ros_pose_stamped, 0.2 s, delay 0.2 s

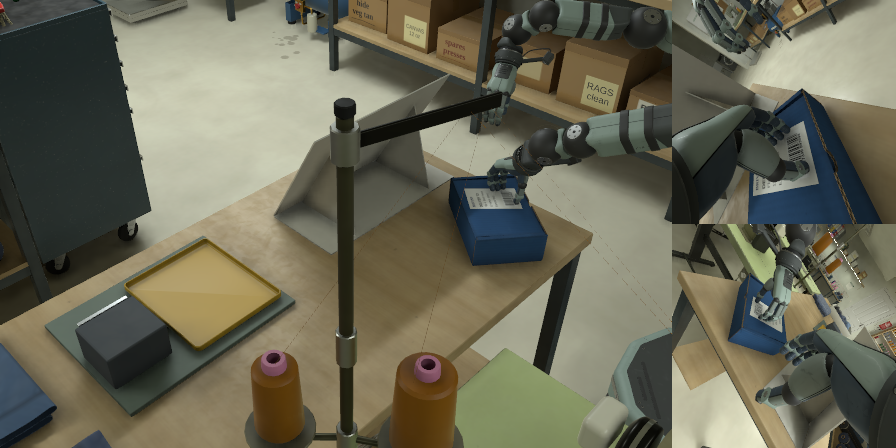R 665 -161 981, 2 10 -99, 34 93 10, 57, tips 12 5 105, 17 74 106, 3 74 105, -10 75 102. L 649 38 900, 2 0 -100, -51 86 -1, 44, tips 13 -10 104, 18 -67 105, 3 -67 105, -11 -68 102. Base. Camera 864 1352 1808, 10 -78 -61, -99 -12 -1
right_pose: {position: {x: 0.6654, y: -0.1608, z: 0.9808}, orientation: {x: 0.173, y: 0.984, z: 0.051, w: 0.003}}
right_gripper: {position: 0.0572}
right_thumb: {thumb_x: 0.0124, thumb_y: 0.0047, thumb_z: 0.1050}
right_index: {index_x: 0.0175, index_y: 0.0745, index_z: 0.1055}
right_middle: {middle_x: 0.0034, middle_y: 0.0745, middle_z: 0.1053}
right_ring: {ring_x: -0.0104, ring_y: 0.0751, ring_z: 0.1023}
left_pose: {position: {x: 0.6486, y: 0.0378, z: 0.8997}, orientation: {x: -0.265, y: 0.964, z: -0.003, w: 0.009}}
left_gripper: {position: 0.0441}
left_thumb: {thumb_x: 0.0126, thumb_y: -0.0104, thumb_z: 0.1044}
left_index: {index_x: 0.0176, index_y: -0.0670, index_z: 0.1051}
left_middle: {middle_x: 0.0031, middle_y: -0.0673, middle_z: 0.1046}
left_ring: {ring_x: -0.0106, ring_y: -0.0676, ring_z: 0.1024}
base: {forward: 0.0000, left: 0.0000, turn_left: 0.000}

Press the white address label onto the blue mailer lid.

right_pose: {position: {x: 0.6665, y: -0.1607, z: 0.9796}, orientation: {x: 0.174, y: 0.984, z: 0.051, w: 0.003}}
right_gripper: {position: 0.0574}
right_thumb: {thumb_x: 0.0126, thumb_y: 0.0044, thumb_z: 0.1050}
right_index: {index_x: 0.0175, index_y: 0.0749, index_z: 0.1055}
right_middle: {middle_x: 0.0031, middle_y: 0.0742, middle_z: 0.1053}
right_ring: {ring_x: -0.0104, ring_y: 0.0750, ring_z: 0.1023}
left_pose: {position: {x: 0.6484, y: 0.0379, z: 0.9047}, orientation: {x: -0.265, y: 0.964, z: -0.001, w: 0.006}}
left_gripper: {position: 0.0472}
left_thumb: {thumb_x: 0.0117, thumb_y: -0.0101, thumb_z: 0.1045}
left_index: {index_x: 0.0176, index_y: -0.0699, index_z: 0.1051}
left_middle: {middle_x: 0.0040, middle_y: -0.0700, middle_z: 0.1058}
left_ring: {ring_x: -0.0106, ring_y: -0.0696, ring_z: 0.1024}
base: {forward: 0.0000, left: -0.0001, turn_left: 0.000}
